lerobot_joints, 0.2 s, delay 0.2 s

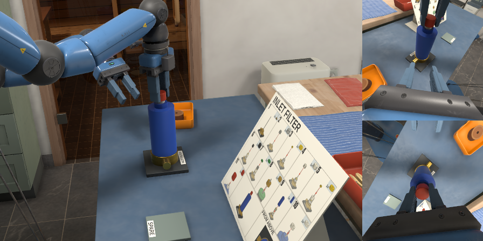R joints -39 39 67 0 -106 75, 526 139 215, 0 0 -100, 59 80 0, 32. L joints 35 -9 110 52 -93 101, 435 250 172, 50 -61 -61, -78 -63 0, 40. Torso joints 845. Base. Camera 527 -1035 695, 4 90 -43, 100 -7 -5
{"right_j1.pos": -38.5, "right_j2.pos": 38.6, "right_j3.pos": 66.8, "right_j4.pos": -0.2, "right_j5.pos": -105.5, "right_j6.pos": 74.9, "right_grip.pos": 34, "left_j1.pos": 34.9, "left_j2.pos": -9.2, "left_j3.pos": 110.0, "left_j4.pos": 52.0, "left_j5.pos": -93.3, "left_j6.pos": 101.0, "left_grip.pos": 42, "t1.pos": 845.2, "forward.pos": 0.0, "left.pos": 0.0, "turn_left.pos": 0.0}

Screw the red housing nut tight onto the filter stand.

{"right_j1.pos": -38.5, "right_j2.pos": 38.6, "right_j3.pos": 66.0, "right_j4.pos": -0.2, "right_j5.pos": -104.8, "right_j6.pos": 94.8, "right_grip.pos": 25, "left_j1.pos": 34.9, "left_j2.pos": -9.0, "left_j3.pos": 109.9, "left_j4.pos": 52.0, "left_j5.pos": -93.3, "left_j6.pos": 101.1, "left_grip.pos": 42, "t1.pos": 844.7, "forward.pos": 0.0, "left.pos": 0.1, "turn_left.pos": 0.0}
